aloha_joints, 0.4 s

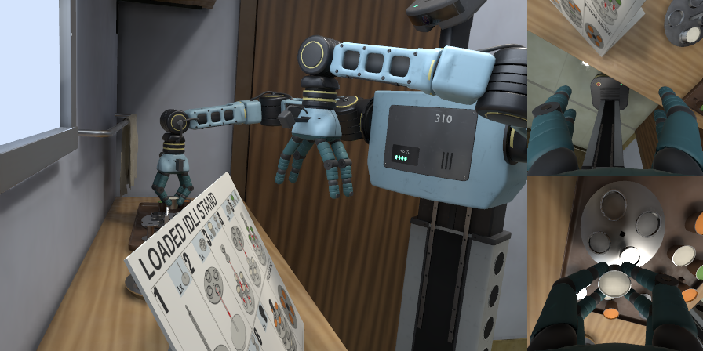R joints 59 94 -69 83 -87 81 -3, 371 -601 92, 0 0 -100, -99 14 0, 15, tips 19 -16 129, 19 15 130, -19 15 130, -19 -16 130. L joints 104 6 -85 87 -76 97 -8, 408 -58 246, 0 0 -100, 0 -100 0, 112, tips 19 66 131, 19 -66 131, -19 -66 131, -19 66 131. Torso joints 668. Base. Camera 1002 455 386, -67 -72 -17, -74 67 7
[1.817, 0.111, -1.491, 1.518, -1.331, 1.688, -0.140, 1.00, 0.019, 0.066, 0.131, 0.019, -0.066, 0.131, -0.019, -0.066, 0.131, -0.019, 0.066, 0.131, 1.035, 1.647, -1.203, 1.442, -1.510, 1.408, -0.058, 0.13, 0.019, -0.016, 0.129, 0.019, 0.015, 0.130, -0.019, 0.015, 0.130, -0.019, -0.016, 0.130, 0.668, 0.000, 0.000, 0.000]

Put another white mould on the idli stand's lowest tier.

[1.817, 0.111, -1.491, 1.520, -1.330, 1.687, -0.139, 1.00, 0.019, 0.066, 0.131, 0.019, -0.066, 0.131, -0.019, -0.066, 0.131, -0.019, 0.066, 0.131, 1.087, 1.381, -1.129, 1.452, -1.654, 1.523, 0.004, 0.00, 0.019, -0.010, 0.128, 0.019, 0.003, 0.125, -0.019, 0.004, 0.125, -0.019, -0.004, 0.125, 0.668, 0.000, 0.000, 0.000]
